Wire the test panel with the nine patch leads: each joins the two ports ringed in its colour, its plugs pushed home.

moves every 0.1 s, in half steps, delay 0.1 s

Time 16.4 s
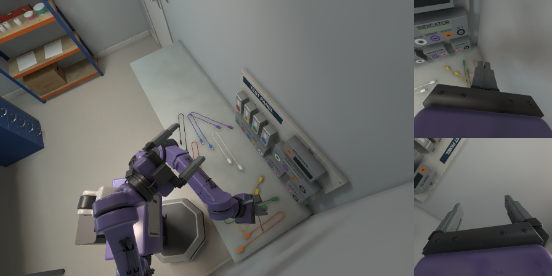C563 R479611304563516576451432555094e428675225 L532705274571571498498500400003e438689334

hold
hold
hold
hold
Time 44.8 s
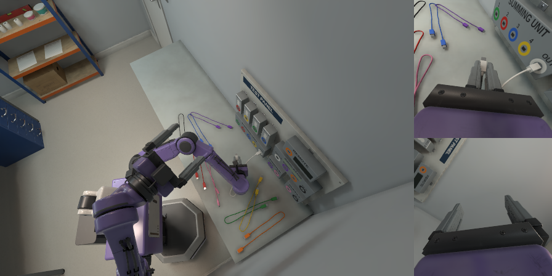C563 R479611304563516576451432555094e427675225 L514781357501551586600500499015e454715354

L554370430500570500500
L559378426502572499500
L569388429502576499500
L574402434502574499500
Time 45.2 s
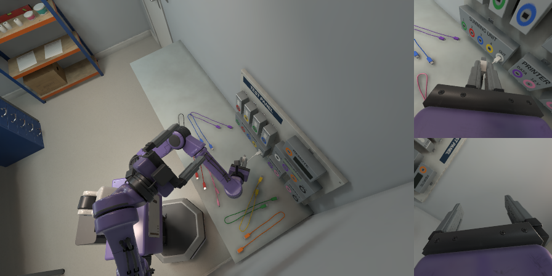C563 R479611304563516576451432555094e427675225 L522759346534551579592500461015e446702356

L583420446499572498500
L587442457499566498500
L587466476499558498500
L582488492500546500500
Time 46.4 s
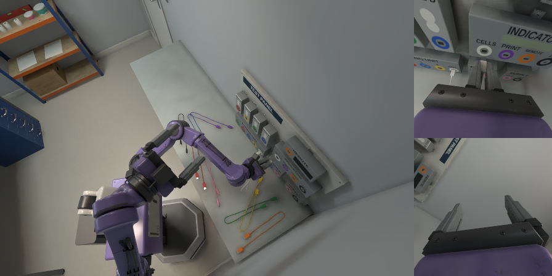C563 R479611304563516576451432555094e427675225 L550743335576551541548500412015e445707367

hold
L512500509501500497500
L524500515
L531502517502500495500
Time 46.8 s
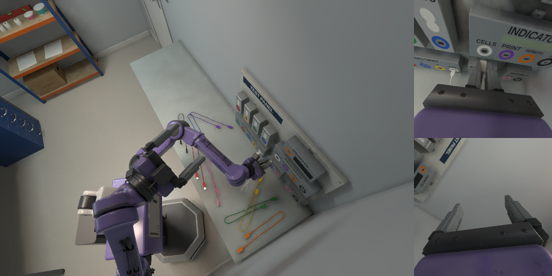C563 R479611304563516576451432555094e427675225 L550743336576550541548500412015e445707367

L529500515
L524500513
L519500512
L519500510
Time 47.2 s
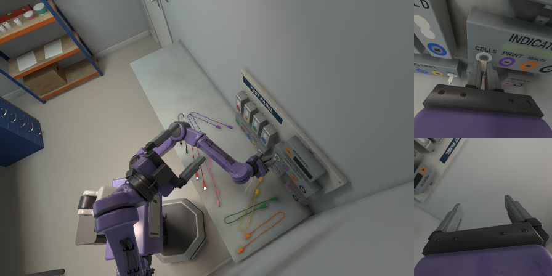C563 R479611304563516576451432555094e427675225 L555743338577549542548500412015e446709367

L521500512
L522500514
L524500515
L524500515
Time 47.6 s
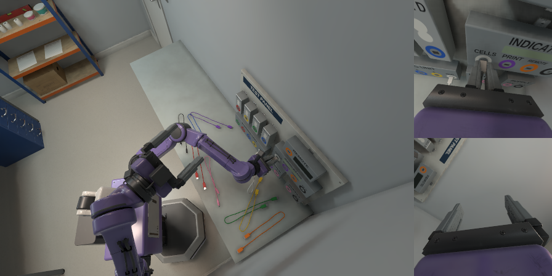C563 R478610304563516576450433555094e427675225 L557743339576549542548500412015e447710366

L522500514
L524500515
hold
hold
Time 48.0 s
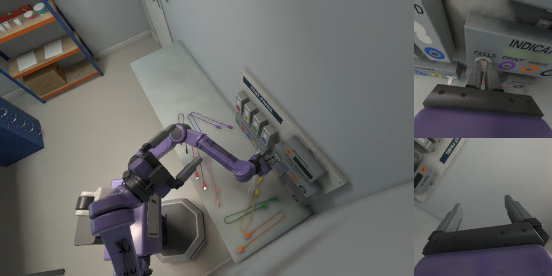C563 R477610304563516576450433555094e427675225 L557743340576550541548500412015e448711365

hold
L519502510
L512502509
L504502505
L498500501
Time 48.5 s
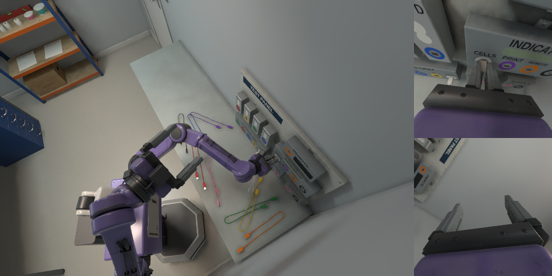C563 R478610304563516576450433555094e427675225 L557743340576550541548500412015e448710365

L496500499
L495500498
hold
hold
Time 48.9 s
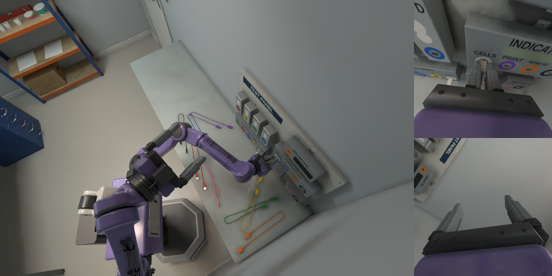C563 R479611305563516576451432555094e427675225 L557743340577548542548500412015e447710366

L495500498500498500518
hold
hold
hold
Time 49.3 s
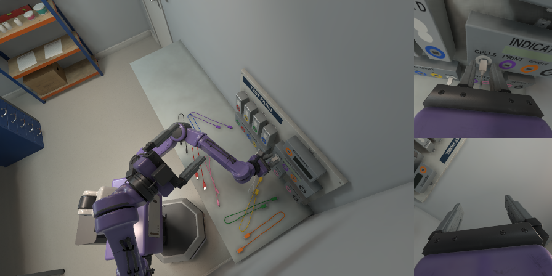C563 R479611304563516576451432555094e427675225 L556743339577548542548500412033e447710366

hold
hold
L477498489
L451496475
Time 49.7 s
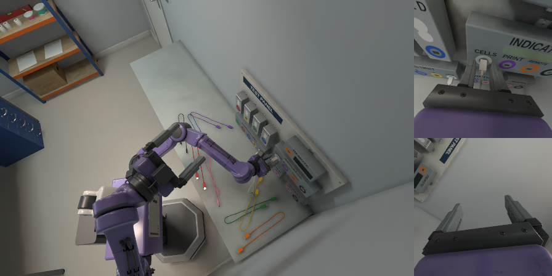C563 R479611304563516576451432555094e427675225 L556744339577548542548500413033e447709366

L418494454
L395492441
L375490434
L365490429501500502517
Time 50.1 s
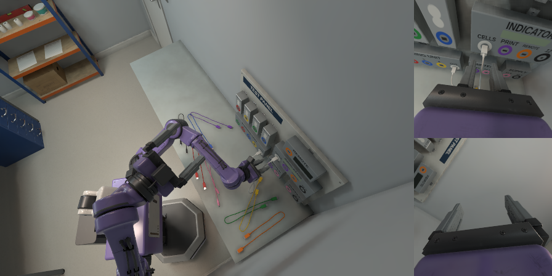C563 R479611305563516576451432555094e427675225 L543743332577548542548499412033e443705368

L359508435501494502500
L361534443501488502500
L377576456499478503500
L399610465499470503500
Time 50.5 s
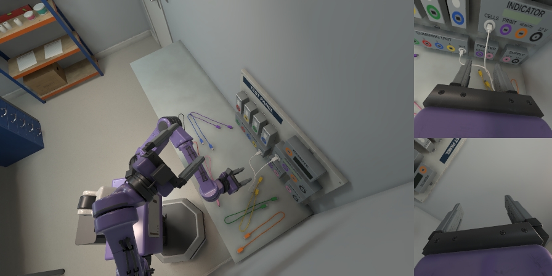C563 R479611304563516576451432555094e427675225 L519745321576548545551500414050e437697367

L427638468499464503500
L456648465501460502500e567542390
L488652460501460502500e575568381
L518646460499460503500
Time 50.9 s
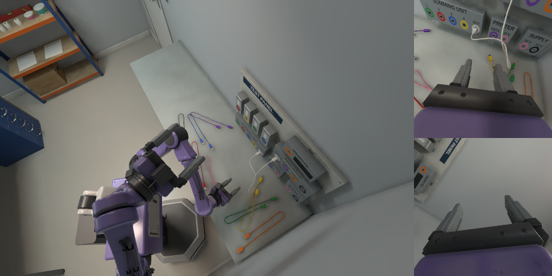C563 R479611305563516576451432555094e427675225 L507768315564549559568500427050e444699354

L552634478498464501500
L582614503498470501500
L607574534498482501500
L619536556498492501500
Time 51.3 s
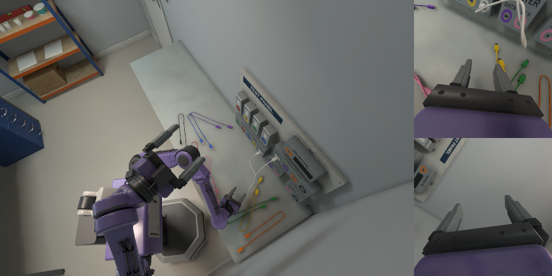C563 R479611304563516576451432555094e427675225 L516790312550549571582500443050e456715336

L613508562
L598498557
L577496543
L557498531
